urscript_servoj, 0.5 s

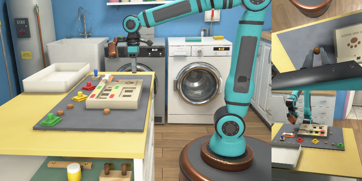R joints 9 -11 117 -1 74 -6, 532 -74 81, 0 -1 -100, 4 100 -1, 23. Camera 434 1238 385, 7 -95 -30, -100 -6 -3
servoj([0.1525, -0.1841, 2.0337, -0.0089, 1.2921, -0.1114])
rq_move(201)

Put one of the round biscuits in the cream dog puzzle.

servoj([-0.1523, -0.1809, 2.0083, 0.0005, 1.3147, 0.1909])
rq_move(207)
